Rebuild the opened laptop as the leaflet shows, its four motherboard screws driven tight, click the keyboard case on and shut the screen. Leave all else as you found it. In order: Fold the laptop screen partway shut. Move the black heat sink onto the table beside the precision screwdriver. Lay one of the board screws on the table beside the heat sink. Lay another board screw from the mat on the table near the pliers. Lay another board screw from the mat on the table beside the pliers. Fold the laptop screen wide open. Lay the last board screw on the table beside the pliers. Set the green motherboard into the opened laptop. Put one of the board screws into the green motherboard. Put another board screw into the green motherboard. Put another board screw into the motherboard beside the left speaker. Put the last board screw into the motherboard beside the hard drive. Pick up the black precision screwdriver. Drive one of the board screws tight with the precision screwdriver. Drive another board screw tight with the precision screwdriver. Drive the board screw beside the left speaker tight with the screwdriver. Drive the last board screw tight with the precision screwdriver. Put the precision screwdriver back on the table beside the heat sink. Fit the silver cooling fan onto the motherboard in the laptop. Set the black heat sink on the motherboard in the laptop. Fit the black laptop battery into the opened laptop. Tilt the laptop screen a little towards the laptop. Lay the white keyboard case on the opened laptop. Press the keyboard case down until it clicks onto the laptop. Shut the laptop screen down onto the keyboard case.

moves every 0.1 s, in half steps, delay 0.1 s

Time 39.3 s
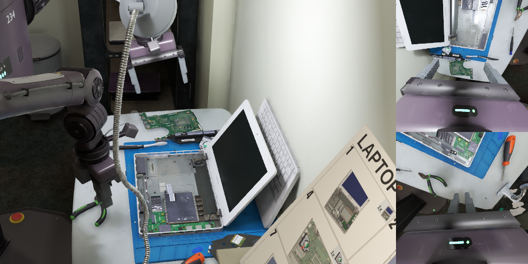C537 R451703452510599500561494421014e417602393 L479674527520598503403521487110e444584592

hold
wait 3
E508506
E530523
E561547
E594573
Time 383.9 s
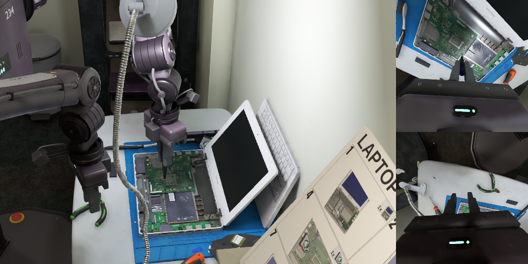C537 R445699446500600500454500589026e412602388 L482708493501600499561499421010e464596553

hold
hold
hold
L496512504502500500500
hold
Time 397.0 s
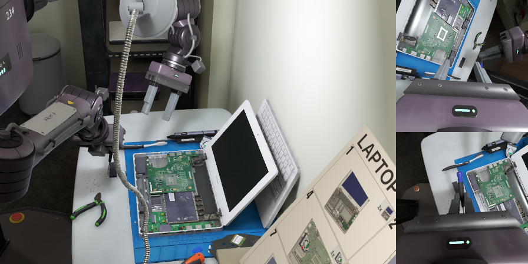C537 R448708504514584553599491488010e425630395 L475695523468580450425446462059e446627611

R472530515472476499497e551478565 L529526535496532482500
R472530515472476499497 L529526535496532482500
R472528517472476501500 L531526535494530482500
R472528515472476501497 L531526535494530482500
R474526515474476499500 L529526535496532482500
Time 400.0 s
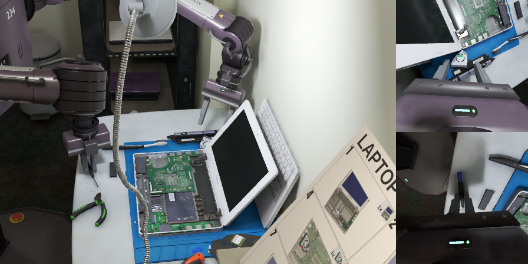C537 R431733512500600500590500543010e445630449 L513719545472590466408485536059e464626583

R500506502
hold
R500506500500500500497
R500506500500500500497
R500504500500500500497
R500504500500500500497
R500502502500500500516
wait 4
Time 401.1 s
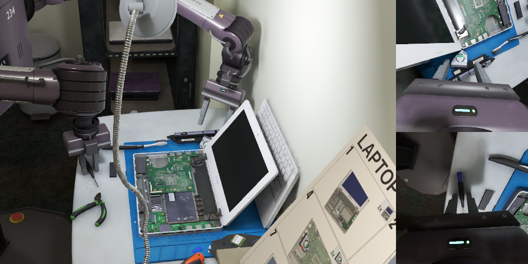C537 R431733512499600501590500543026e445630449 L513719545472590466408485536059e464626583

hold
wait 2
L498510502
L498520502
L500532502498498500500
L500540502498496500500
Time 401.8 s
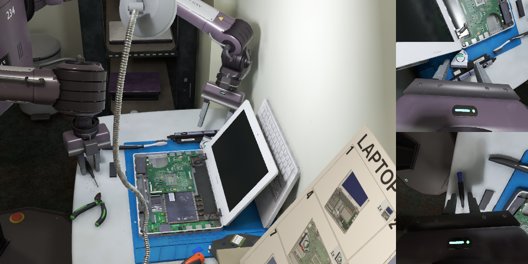C537 R431733512499600501590500543026e445630449 L513721545472590466408485536059e464627583

L498540500
L500532500500498500500
L500522502
L500514504
hold
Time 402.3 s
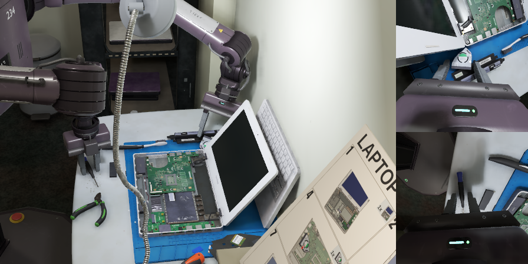C537 R431733512499600501590500543026e445630449 L513730545473589465407485534059e465633580

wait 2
L500500500500500500497
L500502500500500500497
hold
L498502502
L498500502500500500497
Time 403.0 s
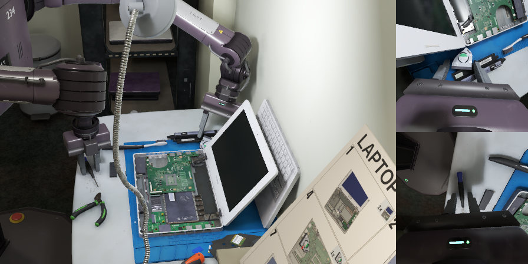C537 R431733512499600501590500543026e445630449 L513730545473589465407485534059e465633580

L500500502500500500497
L500502502
L500502502500500500497
hold
L498502502500500500497
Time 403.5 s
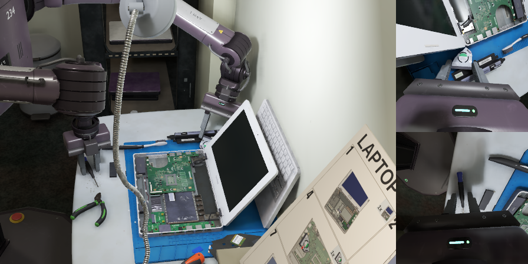C537 R431733512499600501590500543026e445630449 L513730545472589465407485534050e465633580

hold
L500502502500500500497
hold
L500502500500500500497
L498502500498500500497
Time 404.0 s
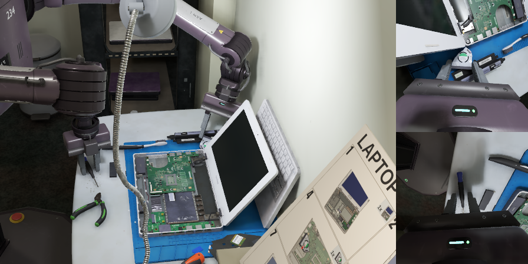C537 R431733512499600501590500543026e445630449 L513730545472589465407484534049e465633580

L498502500498500500497
L500502502500500500497
L500502502500500500497
L500502502500500498497
L500502502500500498497
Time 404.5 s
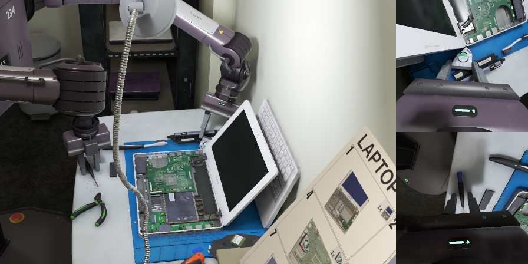C537 R431733512499600501590500543026e445630449 L513730545472589465407484534049e465633579

L500502502500500500500
hold
L498502502500500500497
L498502502500500500497
R498498500 L500498502500500500497
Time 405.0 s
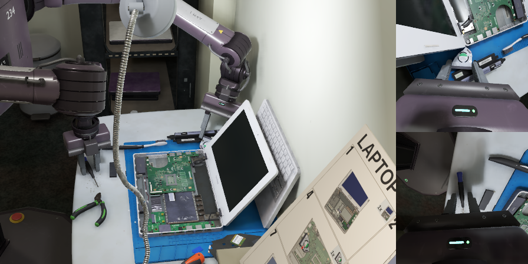C537 R431733512499600501590500543026e445630449 L513730545473589465407485534049e465633580

R498494500 L500494502500500500497
R500486502 L498484500500500500497
R500474502 L496474500500500500497
R498468500 L488468502500500500497
R500466496498504498500 L474464499500500500497
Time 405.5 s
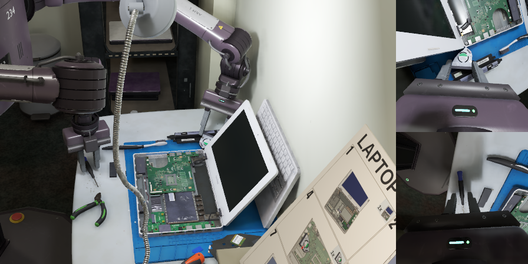C537 R431729512499600501590500543026e445627448 L512725545473590465407485534049e464630584

R502468486500508500500 L458470495498498500497
R503472474500514500500 L446478491498494498500
R507478462500520500500e497476458 L436490485498490498500e461492573
R509484450500526500500 L432498477498486496500e453496567
R509488440498532500500 L433502471498480494500
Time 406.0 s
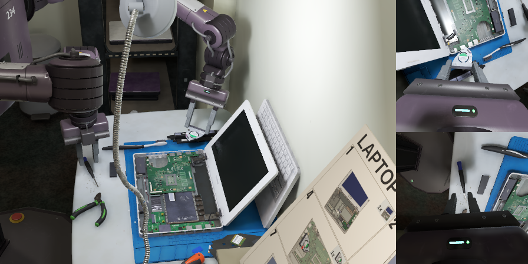C537 R433720505500600501595500531026e445621437 L499719542476590463405487528049e453627602

R511490434498534500500 L439502465496472492500
R511488432500534500500 L443502463496470490500
R511488432500536500500 L445502463496468490500
R511488432500536500500 L451506467496470490500
R511488434500534500500 L459512471496474492500
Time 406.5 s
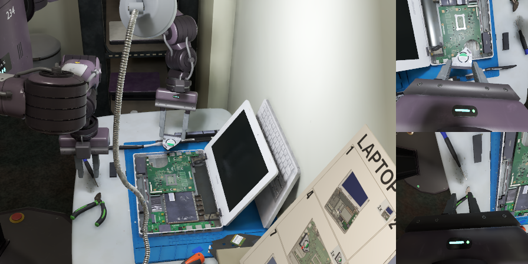C537 R436716486500600501600500498026e439619416 L483719531496590457400496501049e440630615

R513488434498534500500 L466516477496480494500
R513488432498534500500e461482439 L476516486498486496500
R511488432500536500500e455480439 L486516494498492498500
R511488434500536500500 L492516498
R511488432498534502500 L498512500500500500497
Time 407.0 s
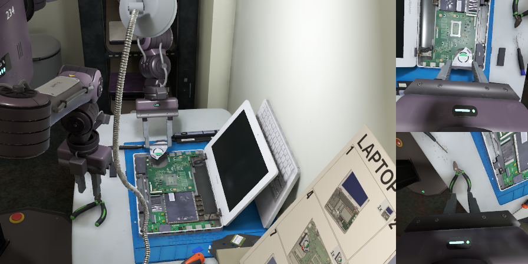C537 R439713469501600501595500467026e430616402 L476722526506589456401500487049e438631617

R513488432498534502500 L500506502500500500497
R511488434500534500500 L500502502500500500497
R511488436500534498500
R509488442498530500500
R509490452498524500500
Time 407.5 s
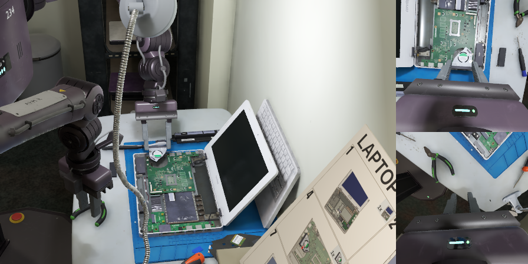C537 R443709448500600501577500436026e413615385 L476724526506589456401500487049e438632616

R507494466500518500500e468490481
R504498478500512500500e478484488
R502498488500508500500e488490496
Re494496498
hold
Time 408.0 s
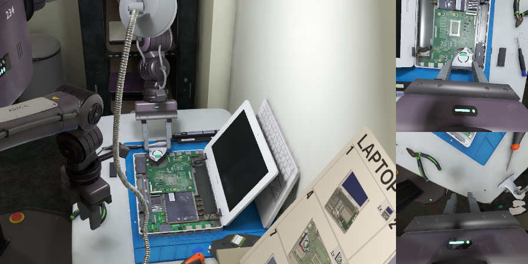C537 R445707441500600501567500426026e409613383 L476724526506589456401500487049e438632616

R500502502
hold
L500506502
L498512502
L498518502500498500500
L500522502
L500520502
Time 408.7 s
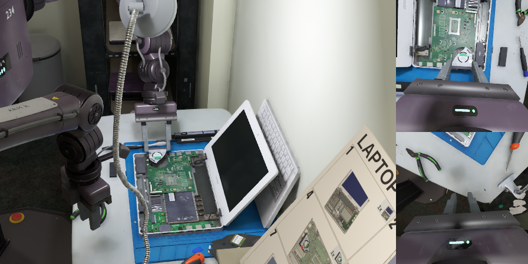C537 R445707440500600501567500426026e409613383 L476726526506590456401500486049e438632616

L498516502
L500512500
L500508500
L500506502
hold
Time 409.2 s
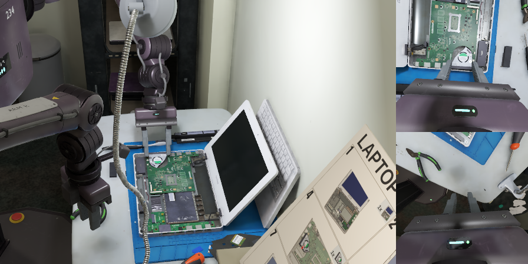C537 R445707440500600501567500426026e409613383 L476729526506590456401500486049e439634615

L500504502500500500497
L500504502500500500497
L500504502500500500497
L500504502500500500497
hold
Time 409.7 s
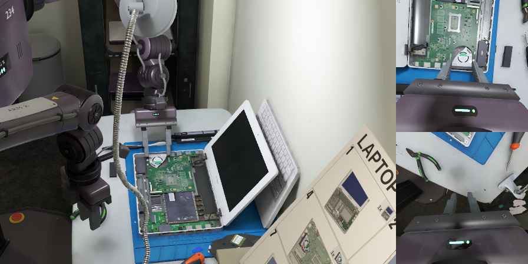C537 R445707440500600501567500426026e409613383 L476729526507589456401501486049e439634615

L500504502500500500497
hold
L500504502500500500497
hold
hold
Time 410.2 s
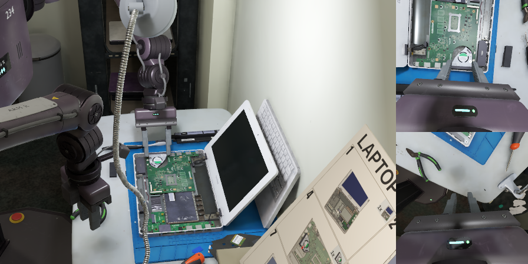C537 R445707440500600501567500426026e409613383 L476729526507589456401501486049e439634616

hold
hold
hold
hold
hold
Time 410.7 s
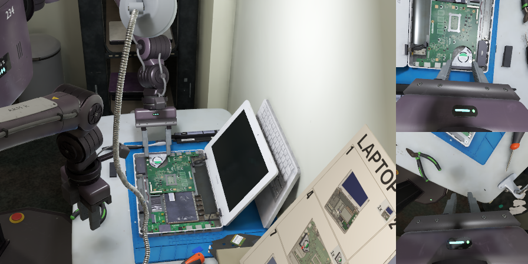C537 R445707440500600501567500426026e409613383 L476729526507589456401501486049e439634616

hold
L498502502
L498502502500500502510
L500502500500500502507
hold
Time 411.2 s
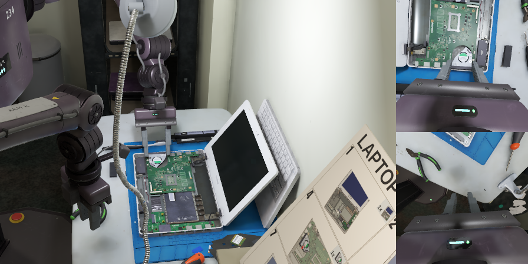C537 R445707440500600501567500426026e409613383 L475729526507589456401500486049e439634616

hold
hold
hold
hold
hold
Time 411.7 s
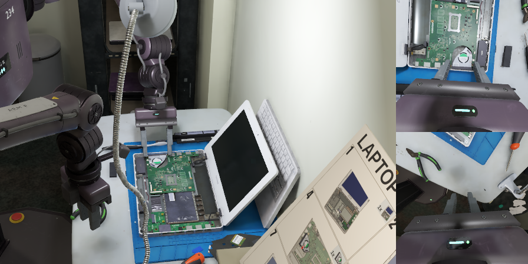C537 R445707440500600501567500426026e409613383 L476729526506590456401500486056e439634615

hold
L498498502500500500497
L498492502
L492488498504500500497
L482486494508500500497
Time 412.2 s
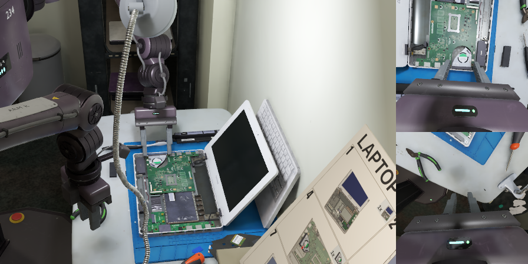C537 R445707440500600501567500426026e409613383 L475728526506590456401500486056e439633616

L468486489512500500497
L456488485518500502500
L442494479526500505497e551494457
L432500475530502505500e567496431
L432504477532502505497
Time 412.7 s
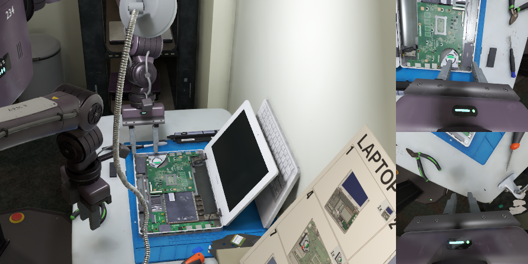C537 R445707441500600500567500426026e409613383 L465725522504595470401500486047e445632610

L432504479530500503500
L442504481526500503497
L454504485522500502500e550492413
L468502489514500502497e533482429
L480500494508500502500e519486454
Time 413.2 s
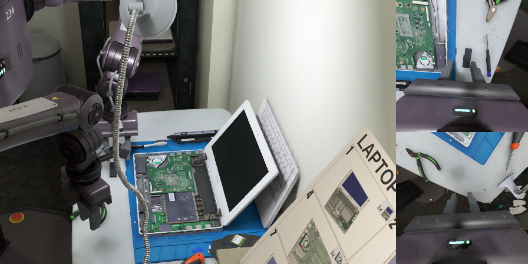C537 R445707440500600500567500426026e409613383 L449725516501600496401501487041e462633587

L490502500504500500497e510490476
hold
L500502502500500500497
hold
L500504500500500500496
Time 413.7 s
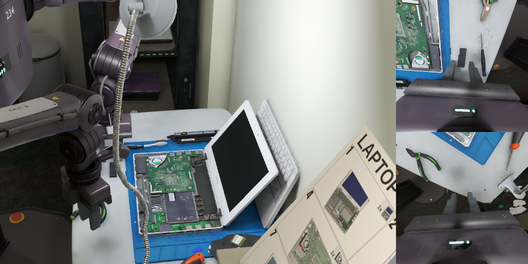C537 R445707440500600500567500426026e409613383 L446725515501600500401501487032e464631581

L498508500
L498516500500500502500
L500526500
L500532502
L498530502
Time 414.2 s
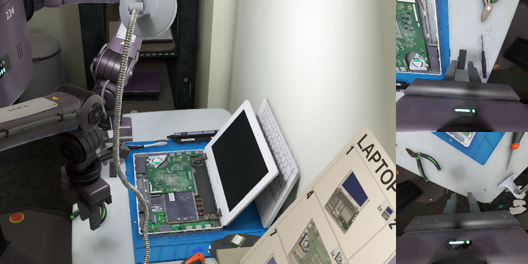C537 R445707440500600501567500426026e409613383 L446728514500600500401500487028e465633581

L498526502
L500518500
L498510500
hold
L500502502
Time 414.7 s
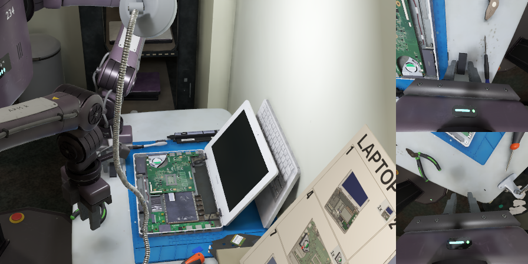C537 R445707440500600501567500426026e409613383 L446734514500600500401500487028e464636580

hold
hold
L500502502498500502497
L500502502500500502497
L500502502500500500500
hold
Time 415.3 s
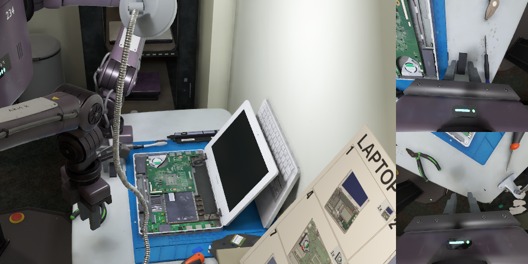C537 R445707440500600501567500426026e409613383 L446734514499600500401499487027e464636580

L498502502500500500497
L498502502500500500497
L500502500500500500497
L500502500500500500497
L500502502500500500497
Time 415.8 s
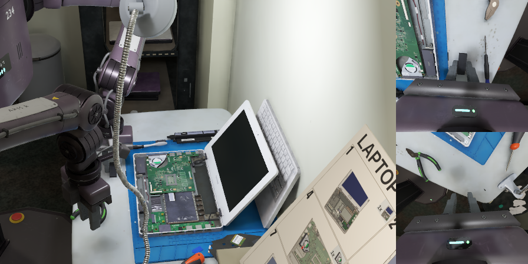C537 R445707440500600501567500426026e409613383 L446734514499600500401499487019e464636580

L498502502500500500497
hold
L500502502498500500497
L500502502498500500497
L500502502500500500497
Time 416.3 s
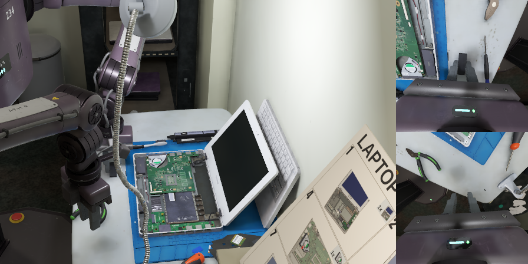C537 R445707440500600501567500426026e409613383 L446734514499600500401499487018e464636581

L500502502500500500497
L500502500500500500497
L500502502500500500497
L498498502500500500497
L498492502500500498497
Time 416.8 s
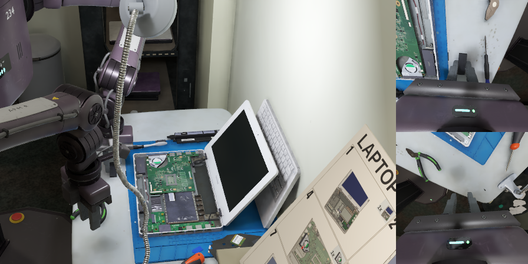C537 R445707440500600501567500426026e409613383 L446734514499600500401499487018e464636580

L500484500500500498497
L502474500500500500497
L514468498500500500497
L530466493500500500497e508456490
L548472485500500500497e512444484
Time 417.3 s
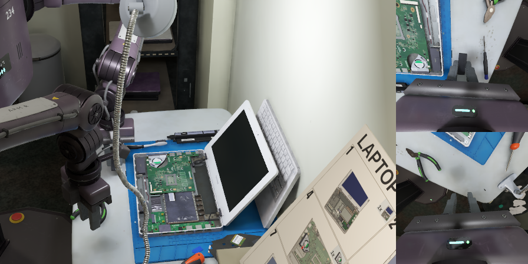C537 R445707440500600500567500426026e409613383 L448727514500600500401500487018e464633581

L568480477500500500497e508464480
L587490474500500500497e506480478
L599498470498500498497e509486470
L597504470498500498497
L587508474500500498497
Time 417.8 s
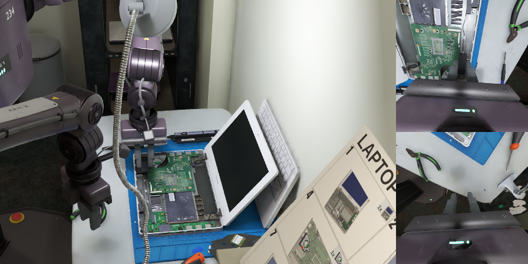C537 R445707440500600500567500426026e409613383 L471723507500600500401500487018e467625575

L568512479500500498497
L548516485
L528516493
L512512498
L502508500
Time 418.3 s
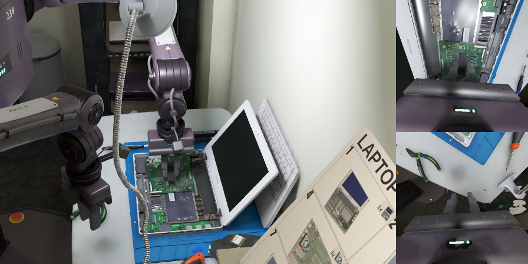C537 R445707440500600501567500426026e409613383 L486726502501600500401501487018e468626568

hold
hold
hold
L500506502
L498512502
L498516502500500502500
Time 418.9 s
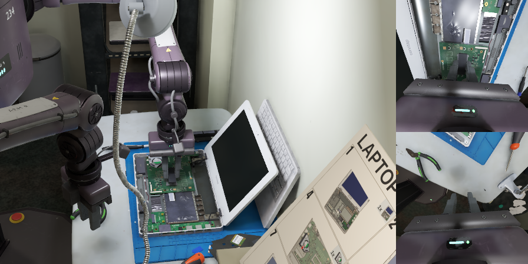C537 R445707440500600501567500426026e409613383 L486728502501600500401501487018e468628567

L498518504
L498514502
L500508502
hold
hold
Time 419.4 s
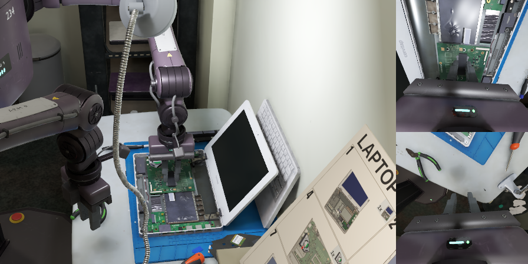C537 R445707440500600501567500426026e409613383 L486730502500600500401500487018e468629567

hold
L500502502500498500510
hold
L498502500
hold
hold
